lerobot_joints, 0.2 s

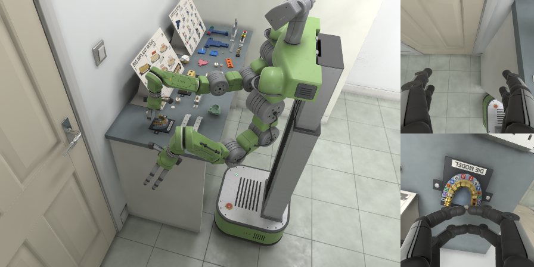R joints -31 40 38 34 128 135 54, 605 107 57, 11 3 -99, -27 96 0, 2, tips 18 -10 131, 18 9 131, -18 6 130, -18 -6 130. L joints 47 -11 74 77 127 165 162, 443 460 126, 46 0 -89, 0 -100 0, 126, tips 18 74 147, 18 -74 147, -18 -74 147, -18 74 147. Torso joints 565. Base. Camera 116 1126 1085, 16 -68 -71, -96 -26 3
{"right_j1.pos": -30.9, "right_j2.pos": 40.0, "right_j3.pos": 38.3, "right_j4.pos": 34.5, "right_j5.pos": 128.2, "right_j6.pos": 134.5, "right_j7.pos": 54.3, "right_grip.pos": 2, "right_thumb_x.pos": 18.2, "right_thumb_y.pos": -9.9, "right_thumb_z.pos": 131.1, "right_index_x.pos": 18.4, "right_index_y.pos": 8.6, "right_index_z.pos": 131.1, "right_middle_x.pos": -18.4, "right_middle_y.pos": 5.7, "right_middle_z.pos": 129.7, "right_ring_x.pos": -18.4, "right_ring_y.pos": -6.1, "right_ring_z.pos": 129.6, "left_j1.pos": 46.9, "left_j2.pos": -11.1, "left_j3.pos": 73.7, "left_j4.pos": 77.3, "left_j5.pos": 127.3, "left_j6.pos": 165.0, "left_j7.pos": 162.3, "left_grip.pos": 100, "left_thumb_x.pos": 18.4, "left_thumb_y.pos": 74.0, "left_thumb_z.pos": 146.6, "left_index_x.pos": 18.4, "left_index_y.pos": -74.1, "left_index_z.pos": 146.5, "left_middle_x.pos": -18.4, "left_middle_y.pos": -74.1, "left_middle_z.pos": 146.5, "left_ring_x.pos": -18.4, "left_ring_y.pos": 74.1, "left_ring_z.pos": 146.5, "t1.pos": 565.4, "forward.pos": 0.0, "left.pos": 0.0, "turn_left.pos": 0.0}

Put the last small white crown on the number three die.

{"right_j1.pos": -30.8, "right_j2.pos": 39.5, "right_j3.pos": 38.2, "right_j4.pos": 34.9, "right_j5.pos": 128.5, "right_j6.pos": 134.1, "right_j7.pos": 54.5, "right_grip.pos": 0, "right_thumb_x.pos": 18.2, "right_thumb_y.pos": -4.1, "right_thumb_z.pos": 127.5, "right_index_x.pos": 18.4, "right_index_y.pos": -1.1, "right_index_z.pos": 125.6, "right_middle_x.pos": -18.4, "right_middle_y.pos": -0.6, "right_middle_z.pos": 125.9, "right_ring_x.pos": -18.4, "right_ring_y.pos": 0.1, "right_ring_z.pos": 126.3, "left_j1.pos": 46.9, "left_j2.pos": -11.0, "left_j3.pos": 73.6, "left_j4.pos": 77.2, "left_j5.pos": 127.4, "left_j6.pos": 165.0, "left_j7.pos": 162.3, "left_grip.pos": 100, "left_thumb_x.pos": 18.4, "left_thumb_y.pos": 74.0, "left_thumb_z.pos": 146.6, "left_index_x.pos": 18.4, "left_index_y.pos": -74.1, "left_index_z.pos": 146.5, "left_middle_x.pos": -18.4, "left_middle_y.pos": -74.1, "left_middle_z.pos": 146.5, "left_ring_x.pos": -18.4, "left_ring_y.pos": 74.1, "left_ring_z.pos": 146.5, "t1.pos": 565.4, "forward.pos": 0.1, "left.pos": -0.1, "turn_left.pos": 0.0}
